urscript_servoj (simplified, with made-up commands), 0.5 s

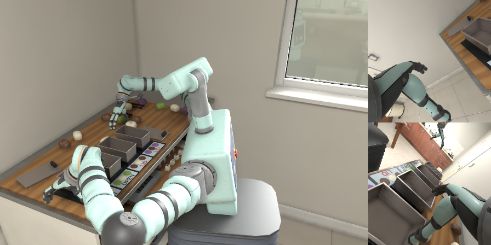R joints 60 88 -40 94 153 -86 -29, 491 -325 140, -2 7 -100, 29 95 7, 81, tips 13 -20 98, 18 98 99, 3 99 100. L joints 90 96 -61 131 103 -86 87, 464 267 184, 0 0 -100, -100 1 0, 81, tips 13 20 98, 17 -98 99, 3 -99 100. Torso joints 196. Base. Camera 2 943 849, 12 -87 -47, -99 -13 -1
right: servoj([1.0503, 1.5390, -0.6949, 1.6440, 2.6706, -1.4998, -0.4994])
right: rq_move(0)
right: set_thumb([0.013, -0.020, 0.098])
right: set_index([0.018, 0.098, 0.099])
right: set_middle([0.003, 0.099, 0.100])
left: servoj([1.5794, 1.6761, -1.0693, 2.2858, 1.8034, -1.4973, 1.5206])
left: rq_move(0)
left: set_thumb([0.013, 0.020, 0.098])
left: set_index([0.017, -0.098, 0.099])
left: set_middle([0.003, -0.099, 0.100])
set_torso([0.196])
set_base([0.000, 0.000, 0.0000])

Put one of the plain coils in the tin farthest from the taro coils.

right: servoj([1.1923, 1.5106, -0.7924, 1.3450, 2.5953, -1.8926, -0.4757])
right: set_index([0.018, 0.099, 0.099])
right: set_middle([0.003, 0.100, 0.100])
left: set_thumb([0.013, 0.021, 0.098])
left: set_index([0.017, -0.098, 0.098])
set_base([0.000, 0.000, -0.0001])
